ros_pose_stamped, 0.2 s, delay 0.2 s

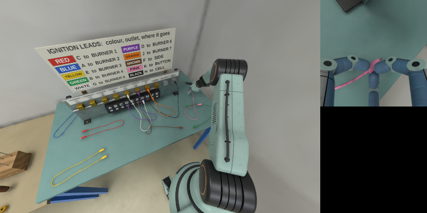R 612 -359 869, 53 -3 -85, 39 -88 28, 11, tips 0 -15 132, 9 5 130, -12 8 132. Base. Camera 40 181 1547, 57 -24 -78, -38 -92 0
pose: {position: {x: 0.6125, y: -0.3591, z: 0.8693}, orientation: {x: 0.932, y: 0.232, z: 0.266, w: 0.083}}
gripper: {position: 0.0107}
thumb: {thumb_x: 0.0000, thumb_y: -0.0154, thumb_z: 0.1320}
index: {index_x: 0.0086, index_y: 0.0050, index_z: 0.1296}
middle: {middle_x: -0.0125, middle_y: 0.0077, middle_z: 0.1318}
base: {forward: 0.0000, left: 0.0000, turn_left: 0.000}

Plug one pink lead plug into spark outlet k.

pose: {position: {x: 0.6052, y: -0.3450, z: 0.9271}, orientation: {x: 0.931, y: 0.226, z: 0.263, w: 0.111}}
gripper: {position: 0.0000}
thumb: {thumb_x: 0.0000, thumb_y: -0.0121, thumb_z: 0.1297}
index: {index_x: 0.0089, index_y: 0.0050, index_z: 0.1298}
middle: {middle_x: -0.0104, middle_y: 0.0036, middle_z: 0.1294}
base: {forward: 0.0002, left: 0.0000, turn_left: 0.000}
